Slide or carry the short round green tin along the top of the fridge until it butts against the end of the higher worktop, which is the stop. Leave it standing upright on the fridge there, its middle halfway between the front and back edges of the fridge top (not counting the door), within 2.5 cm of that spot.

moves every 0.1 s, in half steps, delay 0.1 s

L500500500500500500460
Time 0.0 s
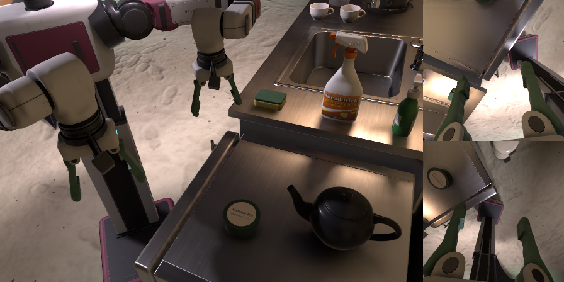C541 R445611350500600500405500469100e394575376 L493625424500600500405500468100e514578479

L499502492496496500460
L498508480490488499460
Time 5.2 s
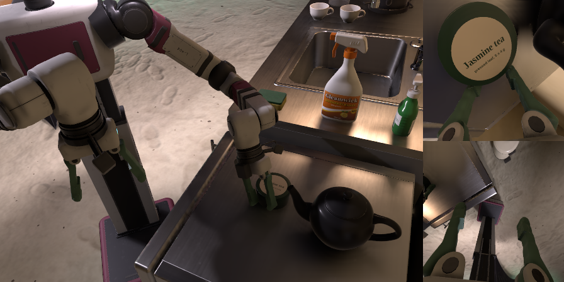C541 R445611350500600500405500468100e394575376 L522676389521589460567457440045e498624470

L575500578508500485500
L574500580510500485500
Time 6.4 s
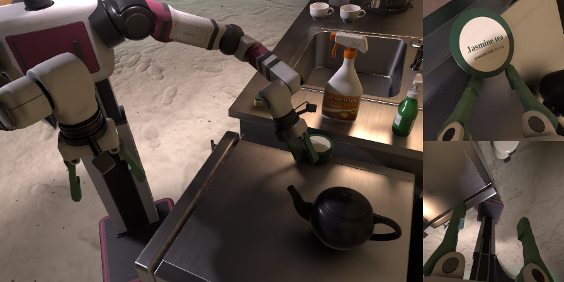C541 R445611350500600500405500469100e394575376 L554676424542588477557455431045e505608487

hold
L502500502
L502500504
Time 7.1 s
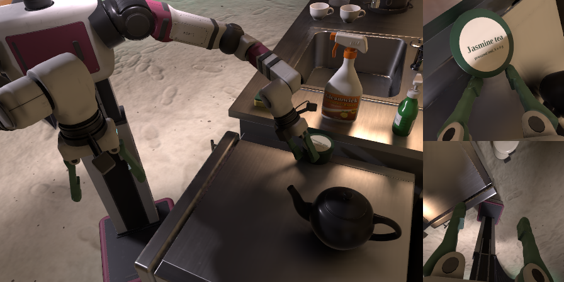C541 R445611350500600500405500469100e394575376 L555676425542588477557455431045e505608487

L503500506
L505500507
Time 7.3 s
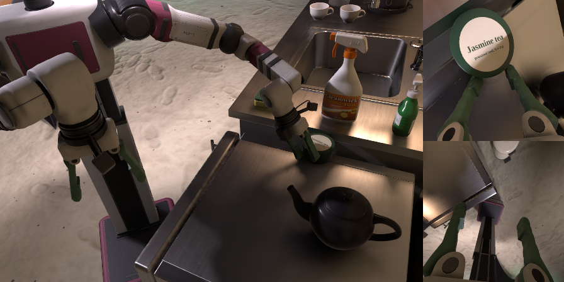C541 R445611350500600500405500469100e394575376 L555676425542588477557455431045e505607488

L505500509
L500500500500500500500
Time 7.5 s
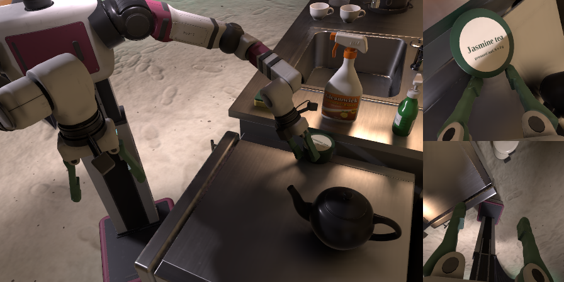C541 R444612350500600500405500469100e393575376 L555676425542588477557455431045e505607488

hold
L500500502
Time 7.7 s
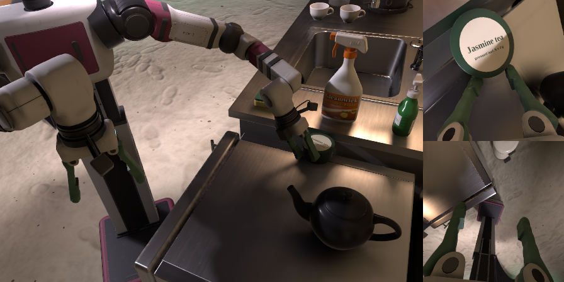C541 R444611350500600500405500469100e394575376 L555676425542588477557455431045e505607488

hold
hold
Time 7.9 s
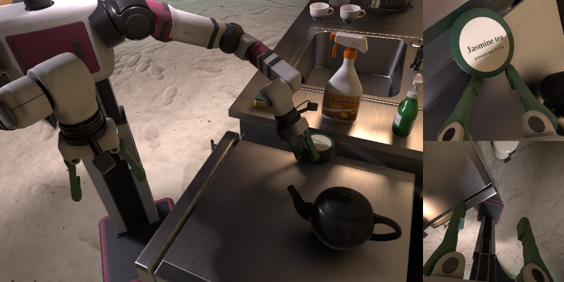C541 R445611350500600500405500468100e394575376 L555676425542588477557455431045e505607488

hold
L489492491500498500540
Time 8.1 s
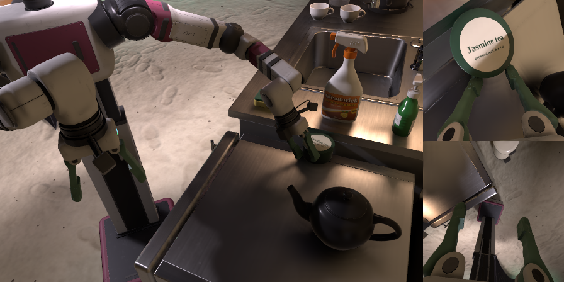C541 R445611350500600500405500468100e394575376 L555676425542588477557455431045e505607488

L473480479500498500540
L459460474500500500540
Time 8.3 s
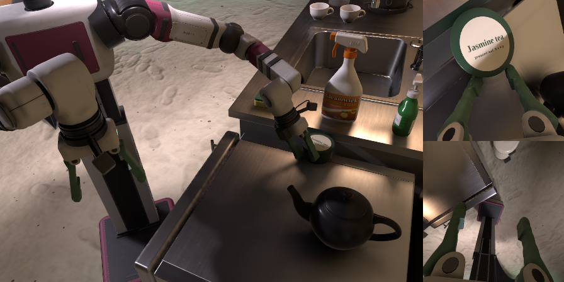C541 R445611350500600500405500468100e394575376 L553675424542588477557455431045e505607488

L449446476502500500540
L448436482500500500540
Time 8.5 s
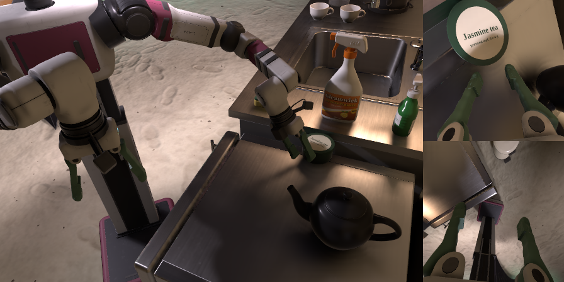C541 R445611350500600500405500468100e394575376 L549669422542588477557455431049e507603488

L450436490500500500540
L457450495500500502539
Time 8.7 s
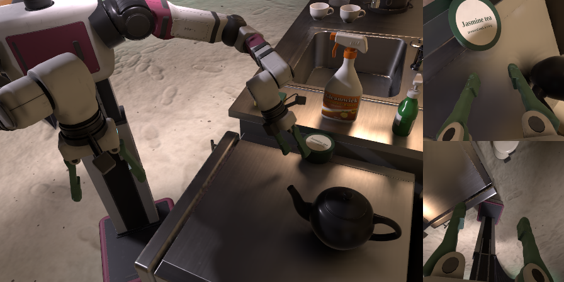C541 R445611350500600500405500469100e394575376 L543662420543587477557454431065e508597489

L470466499
L486482502
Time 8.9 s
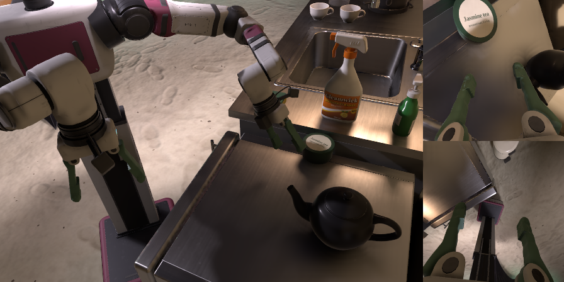C541 R444611350500600500405500469100e394575376 L538657419543588477557454432083e509593490

hold
hold
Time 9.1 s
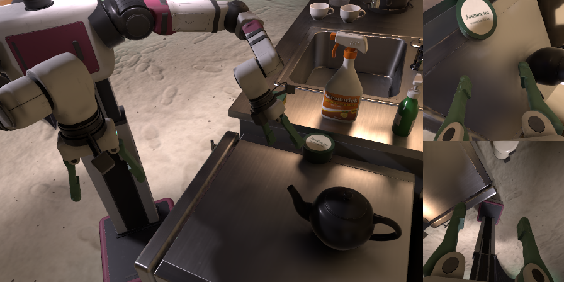C541 R445611350500600500405500469100e394575376 L537656420542588477557455432099e510592490

hold
hold
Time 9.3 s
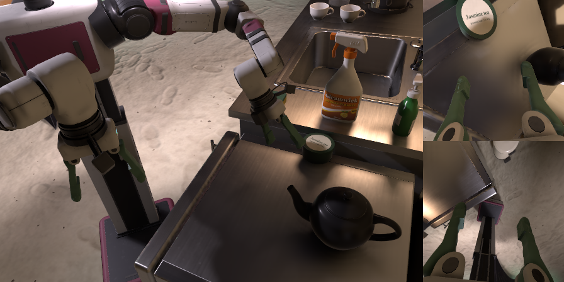C541 R445611350500600500405500469100e394575376 L537656419542588477557455431099e510592490

hold
hold
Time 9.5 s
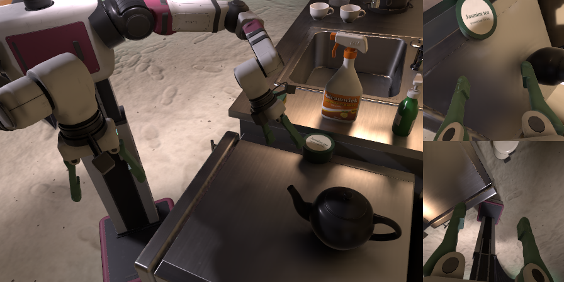C541 R445611350500600500405500469100e394575376 L537656419542588477557455431099e510592490

hold
hold
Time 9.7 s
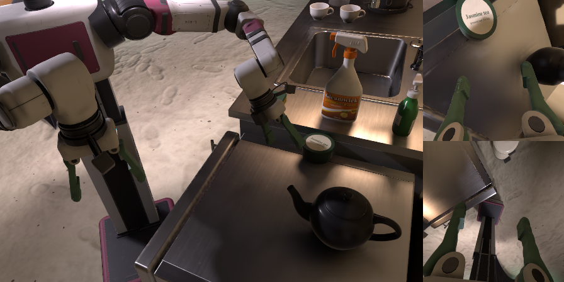C541 R445611350500600500405500469100e394575376 L537656419542588477557455431099e510592490

hold
hold
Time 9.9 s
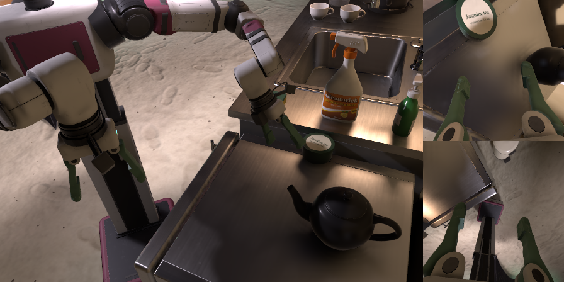C541 R445611350500600500405500469100e394575376 L537656419542588477557455431099e510592489

hold
hold
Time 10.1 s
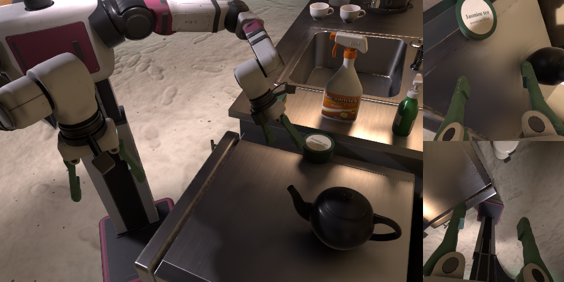C541 R445611350500600500405500469100e394575376 L537656419542588477557455431099e510592489

done
